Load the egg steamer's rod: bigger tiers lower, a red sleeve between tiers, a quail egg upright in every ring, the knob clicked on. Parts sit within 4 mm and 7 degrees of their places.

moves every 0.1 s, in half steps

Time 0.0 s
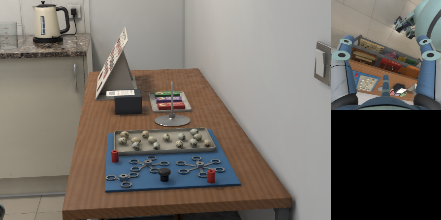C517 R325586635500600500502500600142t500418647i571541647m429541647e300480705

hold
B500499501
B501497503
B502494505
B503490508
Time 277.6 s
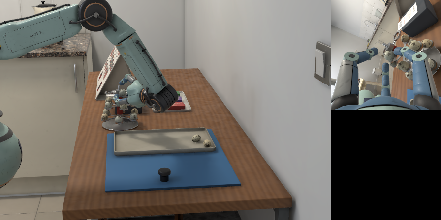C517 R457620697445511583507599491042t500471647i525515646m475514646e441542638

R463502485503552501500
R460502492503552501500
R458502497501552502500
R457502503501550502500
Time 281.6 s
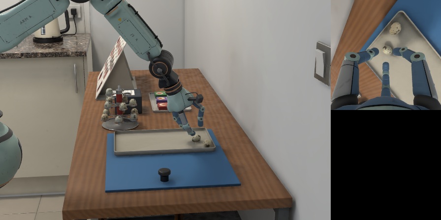C517 R518641654540590514415543470038t500473647i523514647m477513647e432523636

R522518510
R525524510501498502500
R520524509
R509524504
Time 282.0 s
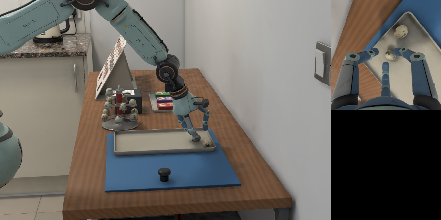C517 R523646656539591515414542470038t500473647i523513647m477513647e436529637

R503520501
R500512500
R500504500t500506500i494497500m506497500
R500498500t500502499i497498499m503498499
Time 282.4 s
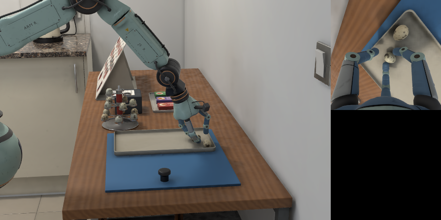C517 R523648656539591516414542470036t500474647i522513647m477513647e437531637

Rt500504499i495497498m505497498
Rt500505500i495497500m505497500
Rt500504501i497498501m503498501
Rt500504501i502501501m499501501
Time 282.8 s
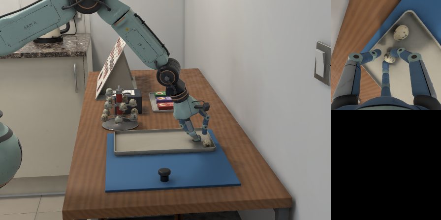C517 R523648656539591516414542470025t500480647i519510647m482510647e437531637

Rt500501500i498500499m502500499
Rt500502498i494498497m506498497
Ri494497498
R500492500t500502499i494497498m506497498
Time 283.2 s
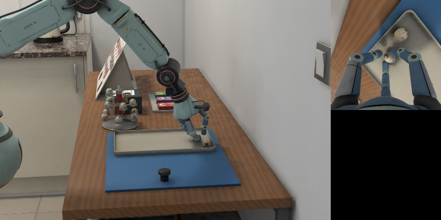C517 R523648656539591516414542470023t500482645i518509646m482509646e437531637

R500484500
R500482500
R500484500
hold
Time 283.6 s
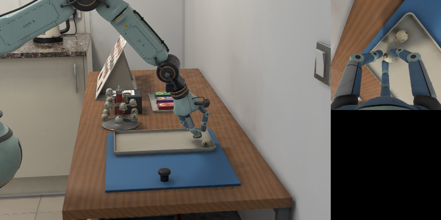C517 R523645656539591515415542470021t500483645i518508646m482508646e436529637

R500498500
hold
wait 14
R500508500
R500514500
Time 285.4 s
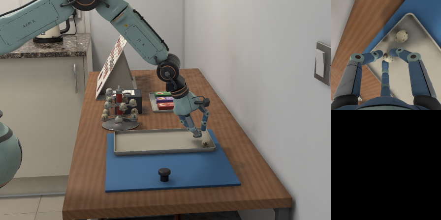C517 R523645656539591515414542470021t500483645i518508646m482508646e436529637

R500518500
R500516500
R500510500
hold
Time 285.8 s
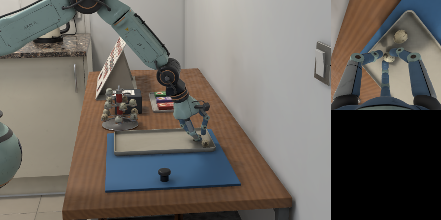C517 R523648656539591516414542470021t500483645i518508646m482508646e437531637

Rt500498500i497501499m503501499
Rt500493501i502503500m498503500
Rt500490501i505505500m495505500
Ri505505500m495505500
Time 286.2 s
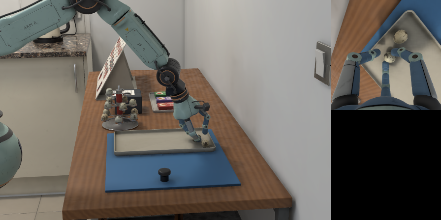C517 R523648656539591516414542470032t500476646i521511646m479511646e437531637

hold
hold
Rm499500500
R500498500
R491486496
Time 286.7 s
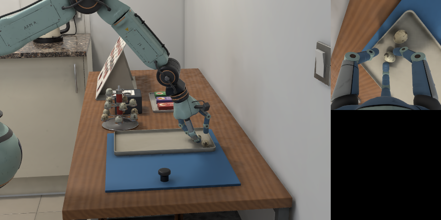C517 R523648656539591516414542470038t500473646i524514646m477514647e437531637

R482474494
R480468494
R481472493
R490484495
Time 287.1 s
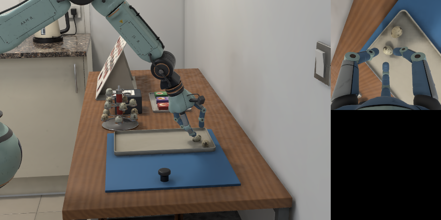C517 R519642655540590516415543470038t500473646i524514646m477513647e433525636

R496494498
R500500500498500501500
hold
hold
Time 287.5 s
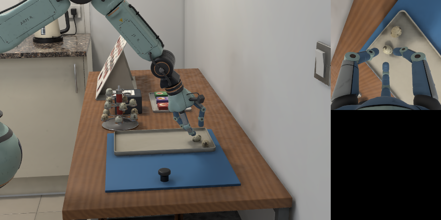C517 R518641655539591515414542470038t500473646i524514646m477513647e433524636

hold
hold
R512508504500504496500t500502499i497498499m503498499
R523516507498508492500t500503499i496497498m504498498
R522522510496510490500t500501500i498499500m502499500
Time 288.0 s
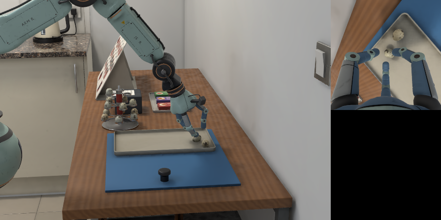C517 R522644655543589512415545473033t500475646i521512645m479512645e434526638

R520520509499508491500t500502500i498499500m503499500
R510522505500504496500i498499500m502499500
R503520501t500499501i501501501m499501501
R500512500i502501501
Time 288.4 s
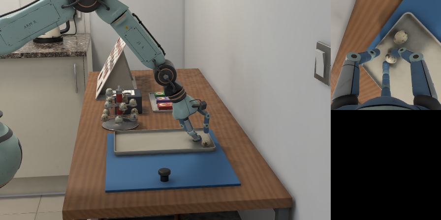C517 R524648656546588510415547475031t500476646i520512646m480511646e436530639

Rt500503501i497498501m503498501
Rt500505500
Rt500505500m505497500
R500498500t500506500i499500500m501500500
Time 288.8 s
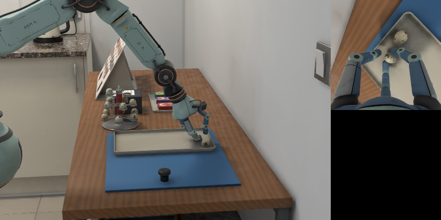C517 R524648656546588510415547475026t500480647i519510647m482510647e436530639

Rt500502499i496498498m504498498
Rt500502498i494497497m506497497
Rt500500499
hold
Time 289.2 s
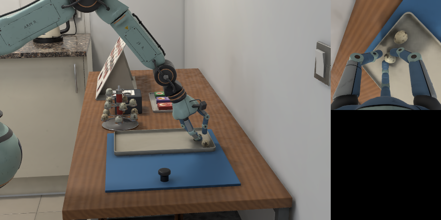C517 R524648656546588510415547475023t500483645i519509646m482509647e436530639

hold
R500492500
R500486500
R500482500
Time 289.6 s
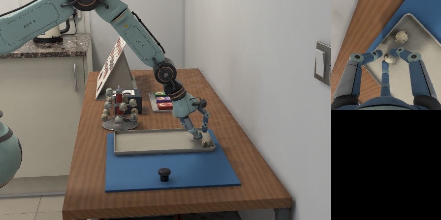C517 R524646656546588510415547475023t500482646i519508646m482508646e435529639

R500486500
R500492500
hold
hold
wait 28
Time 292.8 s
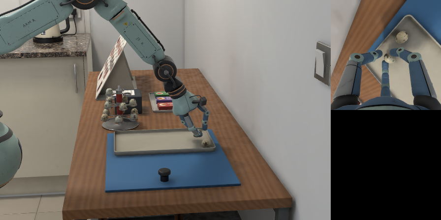C517 R524644656546588510415547475023t500482646i519508646m482508646e435528639

R500482500499498503500
R497462502497492507500
R488438507494480518500
R477422516495466529500
